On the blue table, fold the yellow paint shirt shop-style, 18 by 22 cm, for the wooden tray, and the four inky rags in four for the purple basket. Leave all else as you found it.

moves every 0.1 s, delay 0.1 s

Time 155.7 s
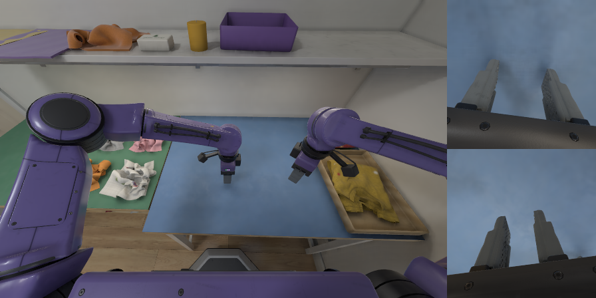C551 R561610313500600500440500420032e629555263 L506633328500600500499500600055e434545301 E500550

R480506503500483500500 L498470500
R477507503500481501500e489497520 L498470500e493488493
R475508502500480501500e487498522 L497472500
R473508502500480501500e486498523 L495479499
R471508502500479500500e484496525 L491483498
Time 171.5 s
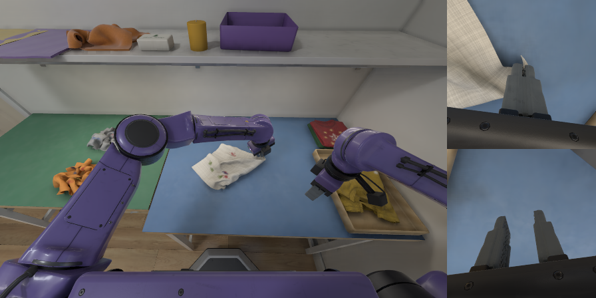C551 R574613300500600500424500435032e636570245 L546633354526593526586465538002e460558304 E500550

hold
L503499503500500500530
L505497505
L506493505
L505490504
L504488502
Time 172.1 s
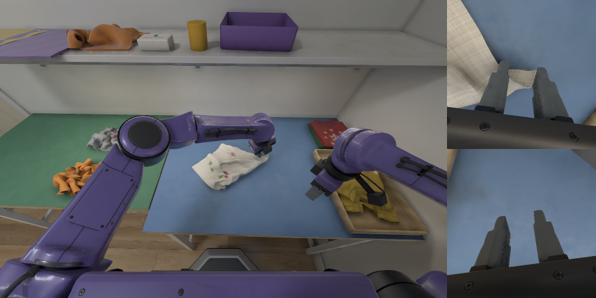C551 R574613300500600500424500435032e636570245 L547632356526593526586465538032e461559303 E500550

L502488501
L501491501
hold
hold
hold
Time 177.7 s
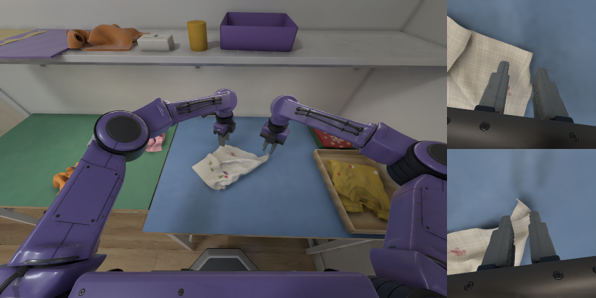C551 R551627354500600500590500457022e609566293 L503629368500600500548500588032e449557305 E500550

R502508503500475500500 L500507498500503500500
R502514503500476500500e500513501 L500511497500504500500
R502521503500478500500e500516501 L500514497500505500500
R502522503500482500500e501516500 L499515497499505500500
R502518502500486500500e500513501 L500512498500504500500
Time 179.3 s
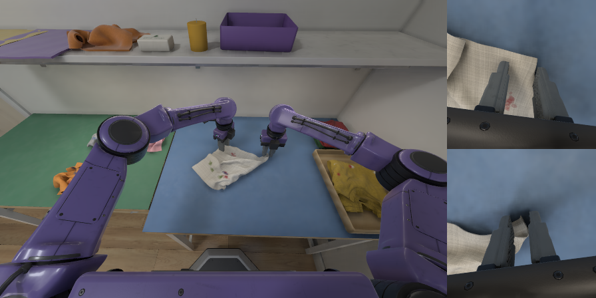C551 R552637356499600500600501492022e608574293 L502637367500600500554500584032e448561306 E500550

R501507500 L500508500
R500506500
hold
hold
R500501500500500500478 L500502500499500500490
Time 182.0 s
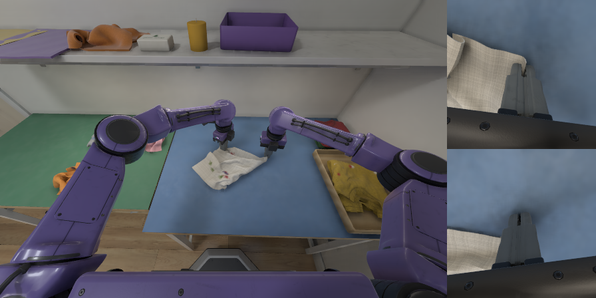C551 R552636355500600502597501477002e609573292 L502636365500600502550498587004e446559306 E500550

R497485492503522499500 L494485490503493499500
R497484492503523500500e505489495 L494484489503493499500
R497484491503523501500e506490494 L494484488503492499500
R496484490504522501500e506492494 L494484487503492499500
R496483489504522502500 L493484486503492499500
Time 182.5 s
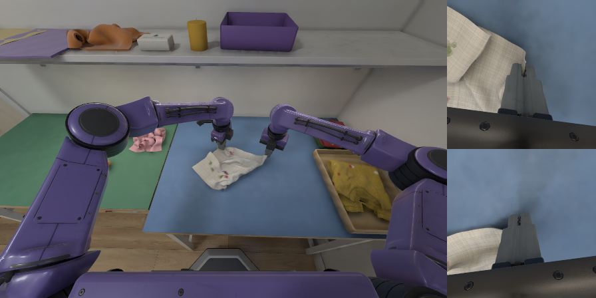C551 R551630352501600507587503451002e612568290 L500630361501600507541493591004e440550304 E500550

R495484488504522502500 L493484484504492499500
R494484488504522502500 L492484484504491499500
R494483487504522502500 L492483482504491499500
R493482486504522502500 L491482482504491498500
R493481486504522502500 L490481481504492499500
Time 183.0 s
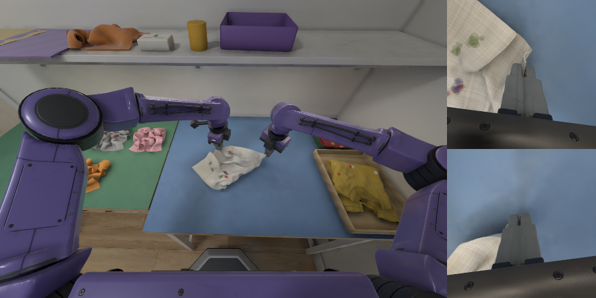C551 R549624347501599513568509427002e614563288 L497624354502599513530487595004e433540299 E500550

R493480486504522502500e503488494 L489479481504491499500e482478485
R492477486504522503500e503488494 L489477481503491499500e483479484
R491474487504522503500 L488474481503491498500
R490471488504522504500 L487471481504492499500
R488467488504521505500 L485467480504492499500
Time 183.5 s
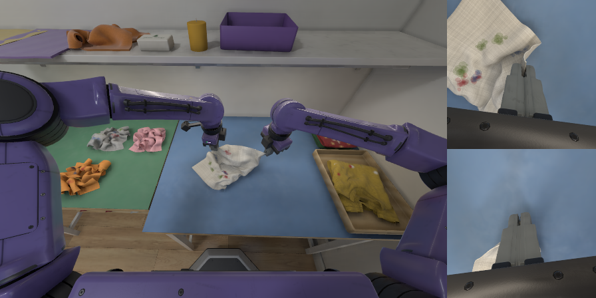C551 R546614341502598518542516411002e615557285 L492614347502598519518481597004e426531292 E500550

R487463488505521505500 L484463480504491499500
R486460488505521505500 L483460480504491499500
R486458490505521505500e494477495 L483457482504491499500
R487456492504520505500e493477495 L483456484504491499500
R487454494504516505500e492477495 L484454486503493499500
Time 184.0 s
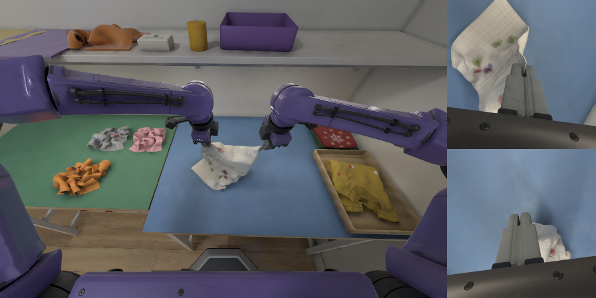C551 R540599337501597525513524404002e613548283 L486598339501597525506475597004e419521280 E500550

R487452495504511503500e490475495 L484453488503495500500
R487451496504507502500e489475495 L485450491503497500500
R488451496504504502500e488477495 L486451492503497500500
R490458498503503502500 L489458495503498500500
R492467499 L492467496
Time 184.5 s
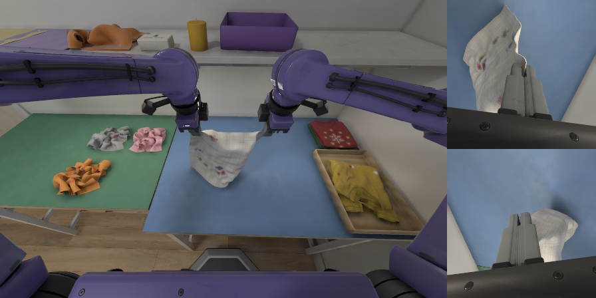C551 R536579335500595530502530405002e609539281 L480579335500596530501470596004e413516269 E500550

R496480500 L495480498
L498490500501499500500
R499497500
hold
hold
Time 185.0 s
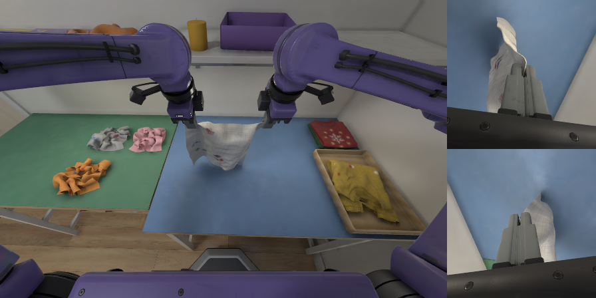C551 R534574335500595530501530405002e608536280 L479574335500595531500469595004e413515267 E500550

hold
hold
hold
hold
hold
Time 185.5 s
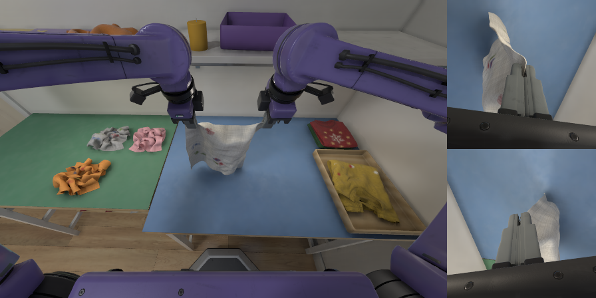C551 R534574335500595530501530405002e608536280 L479574335500595531500469595004e413515267 E500550

hold
hold
hold
hold
hold
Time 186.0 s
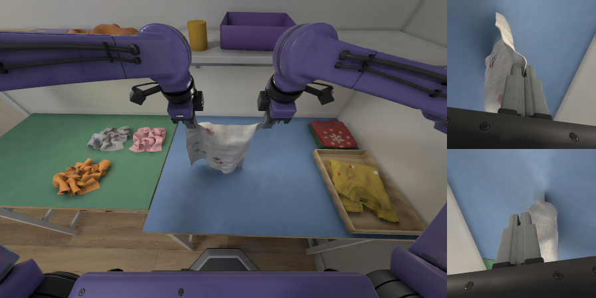C551 R534574335500595530501530405002e608536280 L479574335500595531500469595004e413515267 E500550

hold
hold
hold
hold
hold
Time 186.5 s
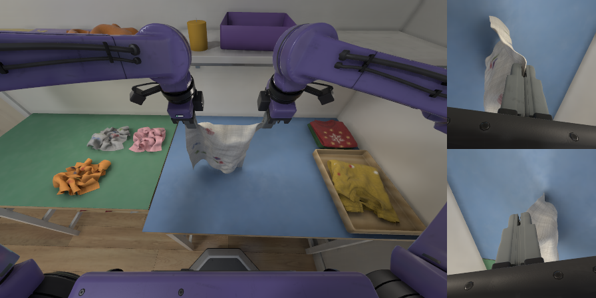C551 R534574335500595530501530405002e608536280 L479574335500595531500469595004e413515267 E500550

hold
hold
hold
hold
hold
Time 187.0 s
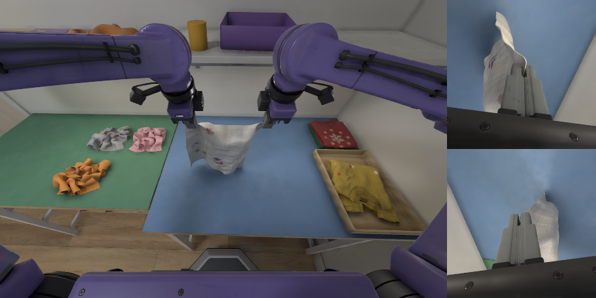C551 R534574335500595530501530405002e608536280 L479574335500595531500469595004e413515267 E500550

hold
hold
hold
hold
hold
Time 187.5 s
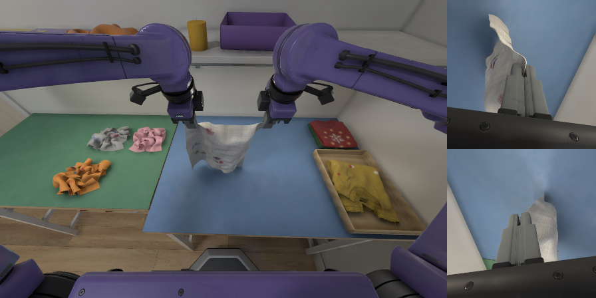C551 R534574335500595530501530405002e608536280 L479574335500595531500469595004e413515267 E500550

hold
hold
hold
hold
hold
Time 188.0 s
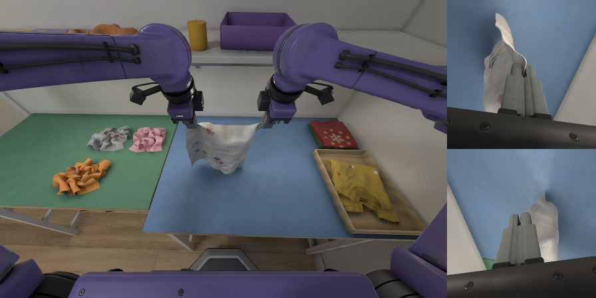C551 R534574335500595530501530405002e608536280 L479574335500595531500469595004e413515267 E500550

hold
hold
hold
hold
hold
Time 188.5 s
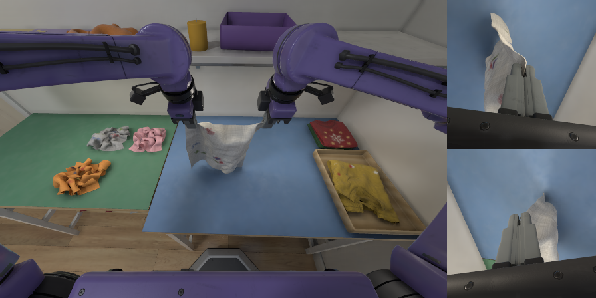C551 R534574335500595530501530405002e608536280 L479574335500595531500469595004e413515267 E500550

hold
hold
R501499500501501500500 L499499500
R502498500 L498497500
R503497500 L496496500
R504496500 L496496499
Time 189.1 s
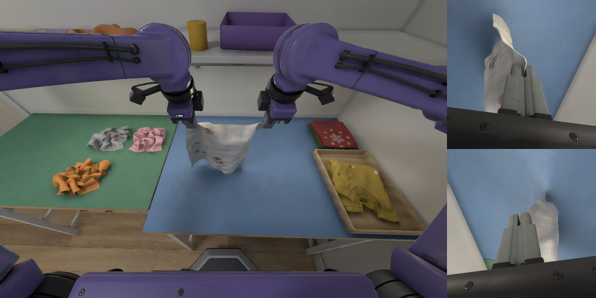C551 R535574335500595531500531405002e608536280 L478574335500595531500469595004e412515266 E500550

R504495500 L495496499e495502500
R505495500 L495496499
R505495500 L495495500
R504496499 L496495500
R504497499 L497496500
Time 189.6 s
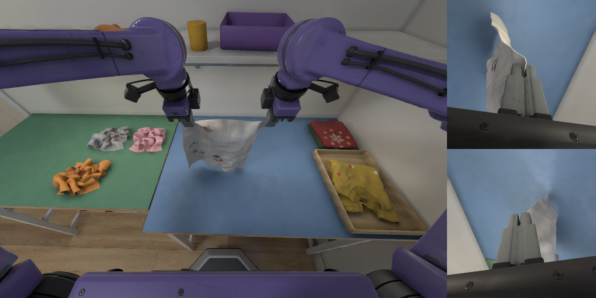C551 R537572335500595531500531405002e609536279 L476572335500595531500469595004e411516266 E500550

hold
R501499500
hold
hold
hold
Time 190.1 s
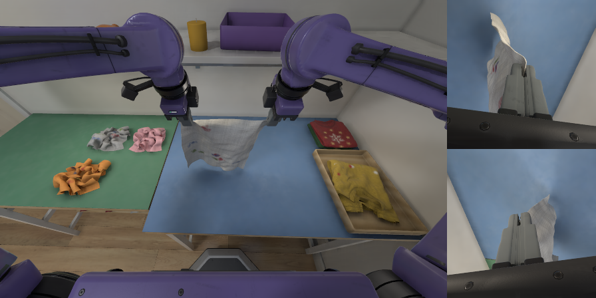C551 R537572335500595531500531405002e609536278 L476572335500595531500469595004e410515266 E500550

hold
hold
hold
hold
hold
hold
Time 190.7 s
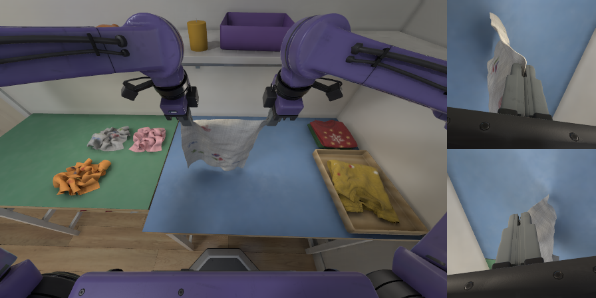C551 R537572335500595531500531405002e609536278 L476572335500595531500469595004e410515266 E500550

hold
R501498507502500500500 L499499507501500500500
R501497515504500500500 L499497514503499500500
R502496526506499500500 L499496524506499500500
R502496534509499500500e497508510 L500496531509499500500
R502499533512499500500e500511509 L500499530512499500500
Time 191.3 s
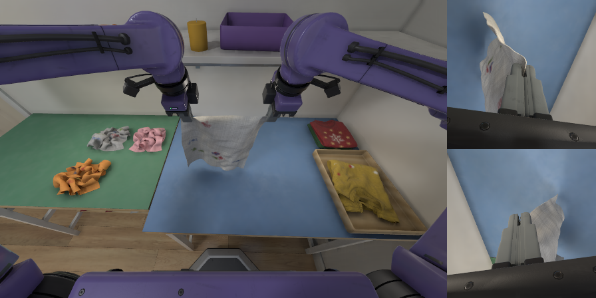C551 R538571342500593536501536407002e608537280 L476571341499594535499465594004e412516267 E500550

R502503527513499500500 L500504524513499500500
R501513512510499500500 L500514510510499500500
R501523496505499500500 L499523496505499500500
R500529482498500500500 L499528483498499500500e493503500
R500530474493500500500 L500529474493500500500
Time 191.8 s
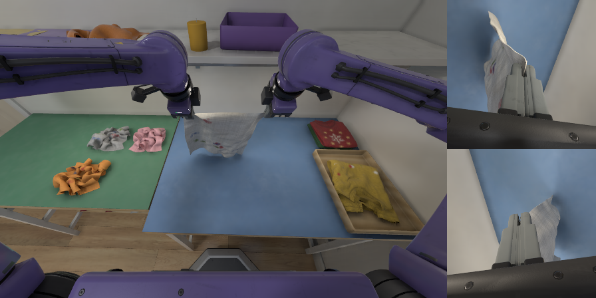C551 R538578345499589545502545411002e611541281 L475578344499590544498456590004e411516268 E500550

R500527468490500500500 L500527468490500500500
R500524465489500500500e507505496 L500525465489500500500
R500523464489500500500 L499523463489500500500
R500523464489500500500 L499523463489500500500
R500525465489500499500 L499525465489500500500
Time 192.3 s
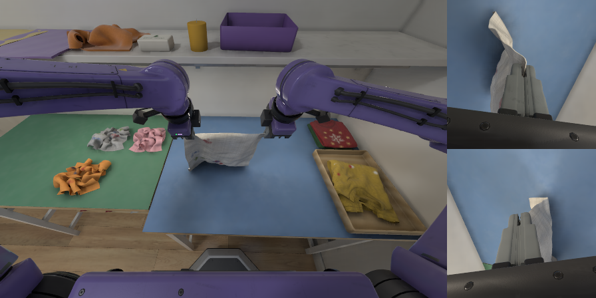C551 R538588331499595532502532405002e614543279 L475588330499595531498469595004e409517267 E500550

R500526466489500499500 L499526466489500500500
R500527467489500500500 L499527467489500500500e494506503
R500528468490500500500 L499528468490500500500
R499528468490500500500 L500528468490500500500
R499528469490500500500e504509501 L500529469490499500500
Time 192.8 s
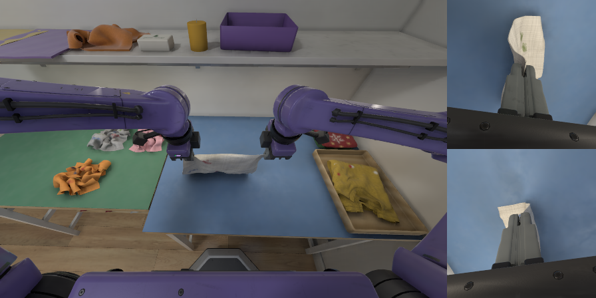C551 R538598319500598520502520402002e616545278 L475598318499598519498481598003e407518267 E500550

R499529469490500500500e504510502 L499529469490500500500
R500529470490500500500e502511503 L499529470490500499500
R500530470490500500500 L499530471490500499500
R499530471490500500500 L499530471490500500500
R499530471490500500500 L499530471490500500500
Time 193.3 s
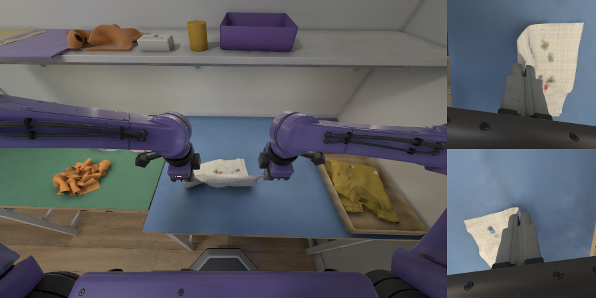C551 R538610307500600506502506400002e618549278 L475610306500600505498495600003e406521270 E500550

R499530472490500500500 L499530472491500500500
R500525477492500500500 L500525477492500500500
R500520482494500500500 L499520482494500500500
R500512489496500500500 L500512489
R500506494
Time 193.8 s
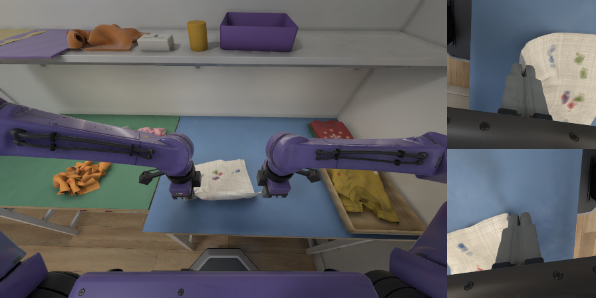C551 R538619298500600496502496400002e618552280 L475619297500600495498505600003e407522274 E500550

L500502498
hold
L499500500499500500500
hold
hold
hold
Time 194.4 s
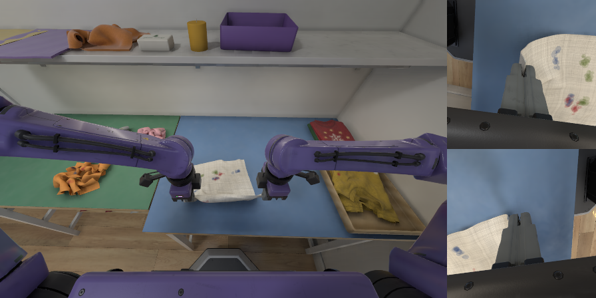C551 R538620298500600495502495400002e618552280 L475620297500600494498506600003e407523274 E500550

hold
R498496503500499500500 L499497501500499500500
R496491506 L497495503501498500500
R493485511501498500500e493495505 L494492505e492502494
R491481515501497500500e491493507 L492491507501497500500e490502493
R489479518502496500500e489492508 L491491509501496500500
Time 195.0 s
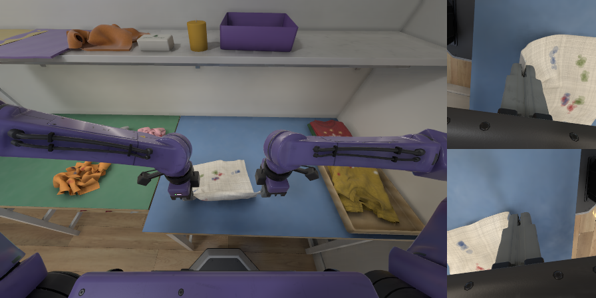C551 R536616301500600496504496400002e616550281 L473618298500600495496505600003e405523272 E500550

R489479521502495500500e487491509 L490491511502495500500
R489482523502495500500 L490493513502495500500
R489485526502495500500 L490494515503495501500
R490489528502494500500 L491497517502494501500
R491493529502494500500 L492499518502495500500
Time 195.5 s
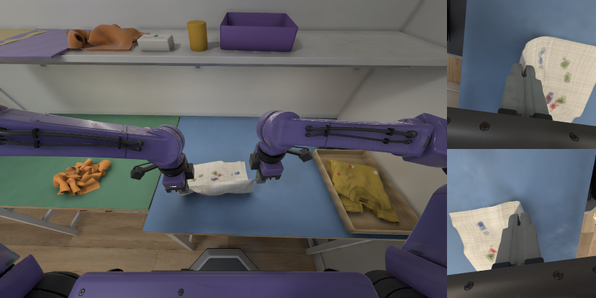C551 R531609311501600498511498401002e611547285 L470615303500600498489502599003e403523270 E500550

R492500529500496500500 L494502519500496500500
R494507527498498500500 L495506519498498500500
R496514526496499500500e488511515 L496511518496499500500
R497518524495500500500e489514515 L497514518495499499500
R498520523495500499500e488514515 L498515518495499499500
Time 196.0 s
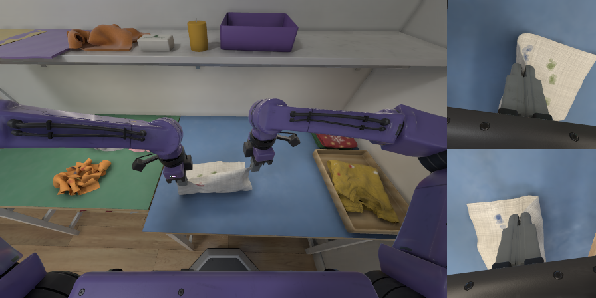C551 R529611321501600495515495401002e605549291 L468618311500600495486505599003e403525274 E500550

R497520523495500499500 L498515518495500499500
R497520522495500499500 L497515517495500499500
R497520522495500499500 L497515517494500499500
R497521522494500499500 L498516517494500499500
R497521522494500499500 L498516517494500499500
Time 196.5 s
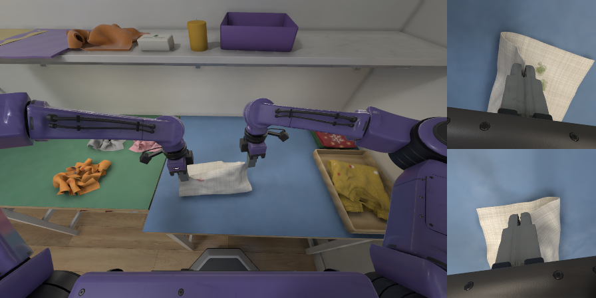C551 R528620330502599487514487402002e599554297 L467624318502599487486513598003e405530281 E500550

R497521522494500500500 L498516517494500499500
R497520522495500500500 L497515517495500499500
R497520522495500500500e482517512 L497515517495500499500e504517516
R497520523496500499500e481518512 L498514517495500500500e505516515
R497520523496500499500 L498514517495500500500
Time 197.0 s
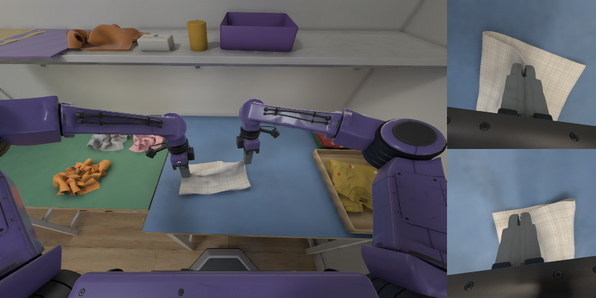C551 R526628340503598479514479403002e591560302 L466630325503598479486521597003e408537288 E500550

R497520522496500499500 L498514517496500500500
R497517518496500500500 L498512514497500499500
R498513514 L498509511497500499500
R499508508499500500500
hold
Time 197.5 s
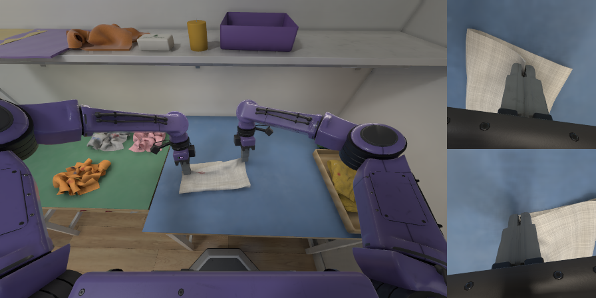C551 R525634346504597474514474404002e584565305 L465634330504597474486526596003e410541292 E500550

R500501501
hold
hold
L500500503
L499500506
L499500508
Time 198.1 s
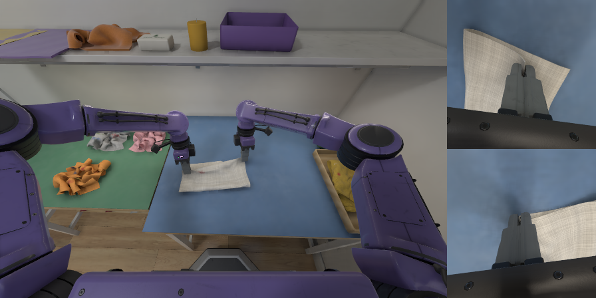C551 R525634347504597475514474404002e584565305 L465634331504597474486526596003e411542293 E500550

L499500508
L499500506
R500500500
hold
hold
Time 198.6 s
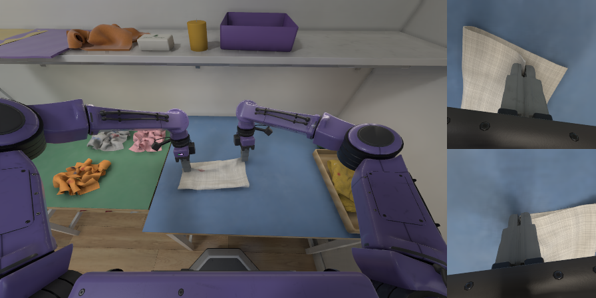C551 R525634347504597475514474404002e584565305 L464635333504597474486526596003e411542293 E500550

R500499503500500500526 L500500504500500500525
R500498506 L499499509
R500497509 L499499515
R501495511 L498498518
R501491510 L498495519
R502487508 L498491518
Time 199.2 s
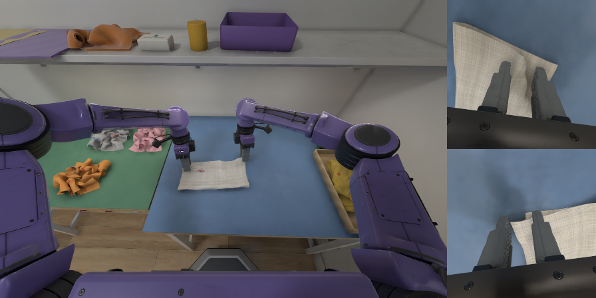C551 R525633350504597475514474404028e582565306 L464634339504596474486526596028e413544295 E500550

R502483505 L497486515
R502482503 L497482511
R501481502 L497479507
R501483501 L497478504
R500485500e500496499 L498481502e497495496
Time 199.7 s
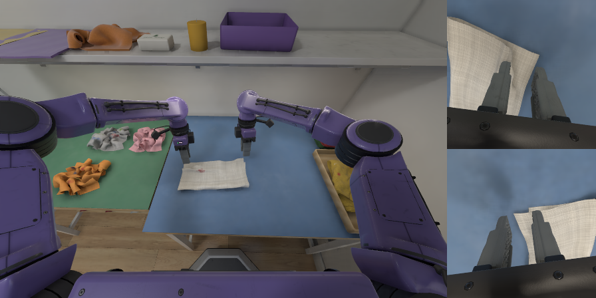C551 R526626352504597475514474404028e581561305 L463627343504597474486526596028e415542295 E500550

R500489500 L498485501
R500493500
hold
L500498500
hold
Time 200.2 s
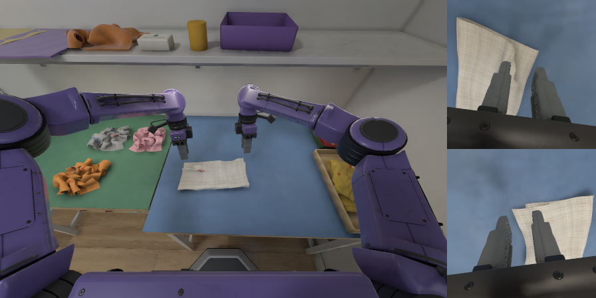C551 R526623352504597475514475404028e581560305 L462623343504597474486526596028e414541294 E500550

hold
hold
R498500498500504499505 L499499500501500500500
R495500497501508499500 L498499499
R490500494502513498500 L496498498502500500500
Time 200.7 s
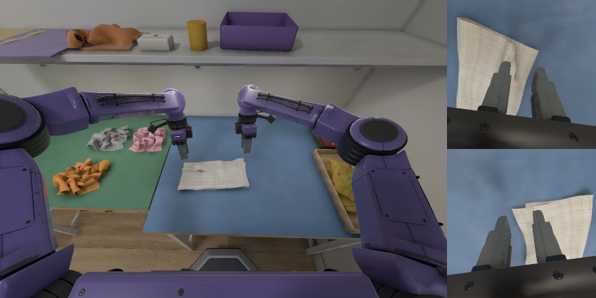C551 R525623351503597475511475404033e581560305 L462623343504597475486526596028e413541293 E500550

R487500493503517498497 L495497497503501501500
R486500492504520497500 L493496496504501501500
R485500491504521497500 L492496495504501501500
R485500491504521497500e500492498 L491496494504501501500
R485500491504521498500 L490496494504501501500
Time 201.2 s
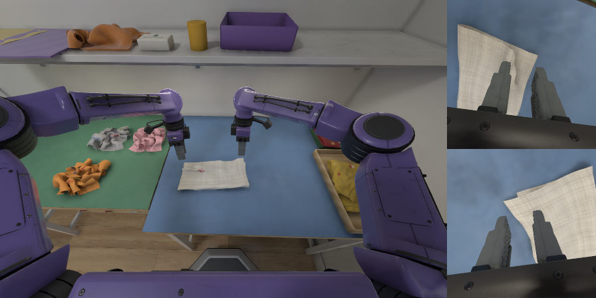C551 R520623348501598479484480403030e581556304 L459622342503598479487521597028e410539290 E500550

R485500491504521498500 L489496494504501501500
R485500491504521498500 L488496494503501501500
R485500491504521498500 L487497493503501501500
R485500490504521497500 L487496492503501501500
R485500491504521497500e495490498 L486497492504501501500
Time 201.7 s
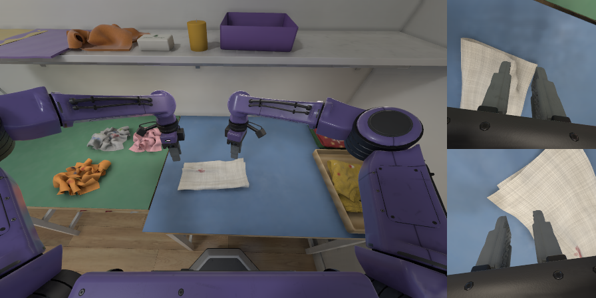C551 R514623345499599485456486411030e580552303 L454620339501599484488516598028e405537286 E500550

R485500490504521497500 L486496492504501500500
R485500491504522498500 L485497492504502501500
R485500491504522498500 L485496491
R485500491504521498500 L485497491503502501500
R485500491503521498500 L485496491503501501500e482502484
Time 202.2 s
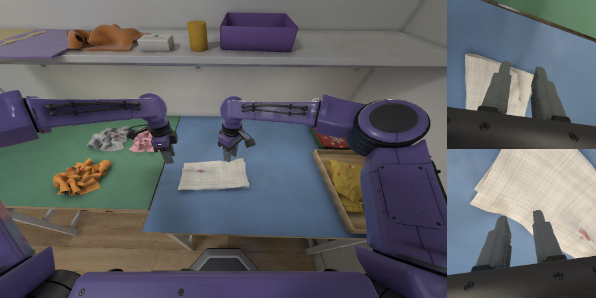C551 R507624341499600491429493430030e577547302 L448619335500599490490510599028e399535280 E500550

R485501490503521498500 L484497490503502500500e481503483
R485502490502521499500 L483497490503502500500e480504482
R485505490502522499500 L481497488503503500500
R485507490502522499500 L480497488503503500500
R485510490502522499500e486494499 L479497487503503500500
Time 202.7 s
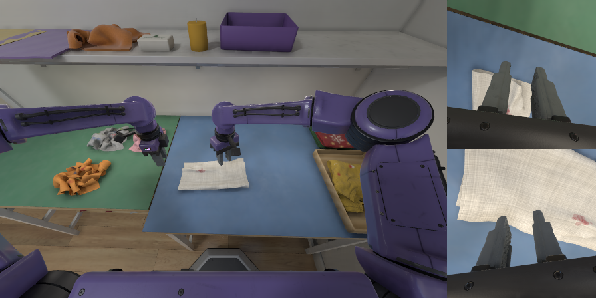C551 R501625337499600495411497454030e571543301 L441618331500600495494505600028e391537273 E500550

R485511490502521499500e486495499 L477497487
R485514490502521499500e485496499 L476497486502502500500
R485515489502521499500e483496498 L475497485502503500500
R485516489502522499500e482496498 L474497484503503500500
R486516490502521499500 L474498484503503500500
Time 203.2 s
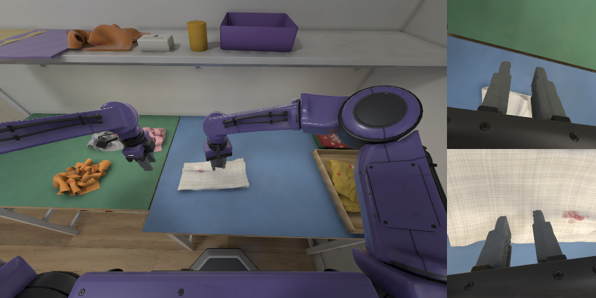C551 R495631332500600498402499482030e565541301 L431616325500600498497502600028e382541262 E500550

R488513492502518500500 L477498486502502500500
R491511494502514500500 L483499489501502500500
R494506496 L490499494
hold
hold
